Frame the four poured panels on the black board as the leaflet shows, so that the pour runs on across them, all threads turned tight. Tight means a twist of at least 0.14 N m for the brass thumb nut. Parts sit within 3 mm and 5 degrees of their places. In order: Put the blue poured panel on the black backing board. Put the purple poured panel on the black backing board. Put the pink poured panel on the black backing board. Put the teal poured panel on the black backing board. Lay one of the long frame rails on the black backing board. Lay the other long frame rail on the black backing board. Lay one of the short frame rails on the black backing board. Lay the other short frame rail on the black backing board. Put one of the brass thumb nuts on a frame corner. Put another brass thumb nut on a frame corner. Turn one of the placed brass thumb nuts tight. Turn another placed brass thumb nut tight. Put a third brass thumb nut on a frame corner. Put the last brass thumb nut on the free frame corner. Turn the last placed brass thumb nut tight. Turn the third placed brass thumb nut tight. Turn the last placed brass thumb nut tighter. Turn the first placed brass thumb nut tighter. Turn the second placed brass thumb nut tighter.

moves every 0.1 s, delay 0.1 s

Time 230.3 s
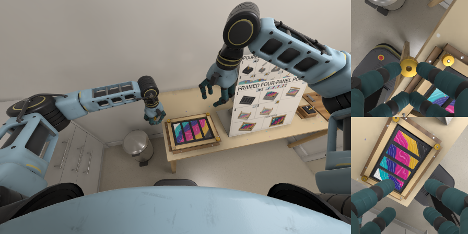C557 R538586324501600499570499428032t519476631i519524631m481524631r481476631e605551291 L478635329501600499574500568015t519515630i519483631m481494627r481506628e411572293 E500557

B499508497
hold
hold
hold
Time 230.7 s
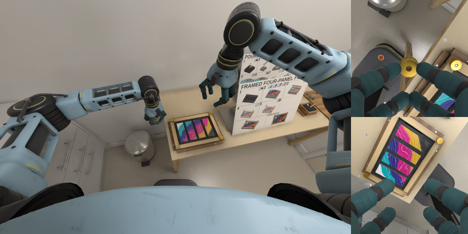C557 R538586324500600499570499428032t519476631i519524631m481524631r481476631e604551291 L478635329500600499574500568015t519515630i519483631m481494627r481506628e410572293 E500557

hold
hold
hold
hold
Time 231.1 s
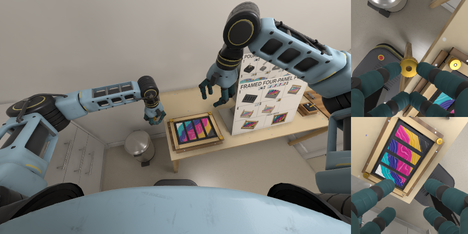C557 R537586323500600499570499429032t519476631i519524631m481524631r481476631e604551291 L477635328500600499574500568015t519515630i519483631m481494627r481506628e410572292 E500557

hold
R503510503500502500500 L504501496500493500500
R505522509500505500500 L508504493500484500500
R509540517500508500500 L516508488500470500500
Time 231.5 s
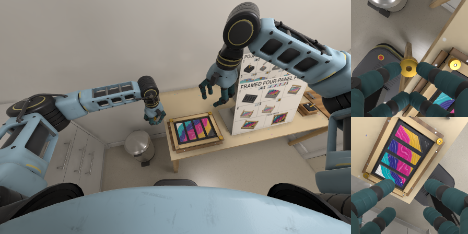C557 R538587324500600499569499428032t519476631i519524631m481524631r481476631e604552291 L478635328500600499571500571015t519515630i519483631m481494627r481506628e411573293 E500557

R513554524500511500500 L522511485500459500500
R516565528501514500500 L526513482500451500500t500490497
R518569530501515500500 L528514480500447500500
R518570531501515500500e497523499 L528515479500446500500
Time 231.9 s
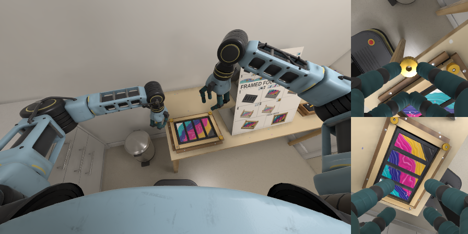C557 R543609334500600498557498418032t519476631i519524631m481524631r481476631e604561290 L487640322500600500521500598015t519515631i519484631m481494627r481506628e416578293 E500557

R517570531501515500500 L529515479499445500500
R517569531502514500500 L528515479499445500500
R516567529502514499500 L528514480499445500500
R515560526502513499500 L527514480500447500500
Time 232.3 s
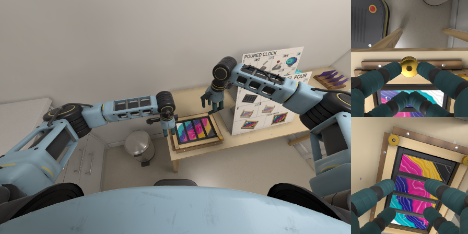C557 R548631344500600498544498410032t519476631i519524631m481524631r481476631e601569291 L496645316500600499464501593015t519515631i519484631m481494627r481506628e424586293 E500557

R512550521502511499500 L526513481500450500500
R508536515502508500500 L523511483500456500500
R505524510502505500500 L519509486500463500500
R503512506 L513507490500473500500
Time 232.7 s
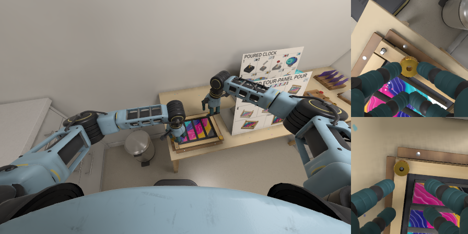C557 R552648352500600498532498405032t519476631i519524631m481524631r481476631e596575292 L505650310500600499416501554015t519515631i519484631m481494627r481506628e431592291 E500557

R501505502 L508505492500482500500
L504502496500490500500
hold
hold
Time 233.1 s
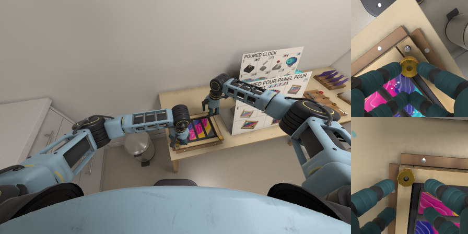C557 R552650352500600499531499405032t519476631i519524631m481524631r481476631e595575292 L508651308500600499408500539015t519515631i519484631m481494627r481506628e433594290 E500557

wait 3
R499499499
R498498499 L498500499
hold
hold
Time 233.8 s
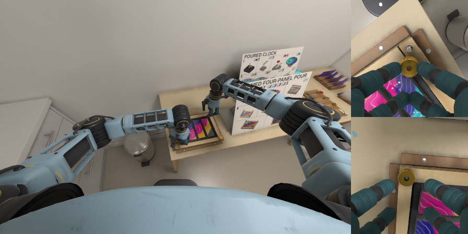C557 R552650353500600499531499405032t519476631i519524631m481524631r481476631e595575293 L507651308500600499408501539015t519515631i519484631m481494627r481506628e433594290 E500557

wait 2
R500501500
R500503500 L499500497
R499505501 L498500495
R499506501 L497501494
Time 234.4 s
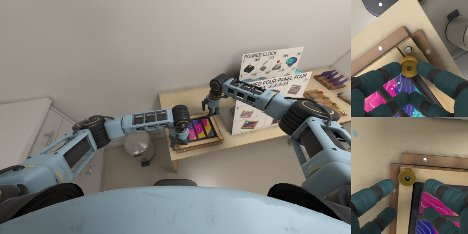C557 R552651353500600499531499405032t519476631i519524631m481524631r481476631e594576293 L507651308500600499408501539015t519515631i519484631m481494627r481506628e433595290 E500557

R499506501 L497501494
R499506500 L498502494
R500506499 L498502495
R500506499 L498503495
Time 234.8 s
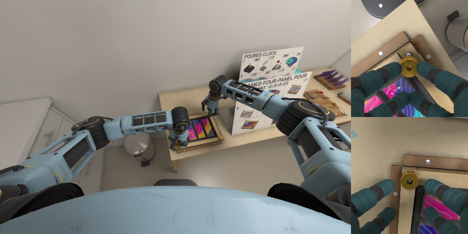C557 R552653354500600499531499405032t519476631i519524631m481524631r481476631e593577293 L507652306500600499408501539015t519515631i519484631m481494627r481506628e432595289 E500557

R500506499 L498503495
R499505499 L498504495
L498505497
L499505498
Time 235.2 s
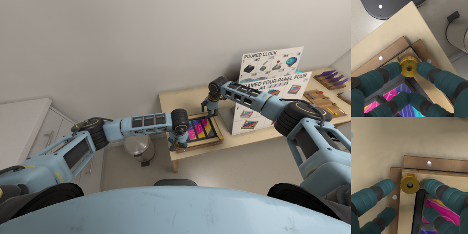C557 R552655354500600499531499405032t519476631i519524631m481524631r481476631e593578293 L506653305500600499408501539015t519515631i519484631m481494627r481506628e431596288 E500557

L499504499
hold
hold
hold
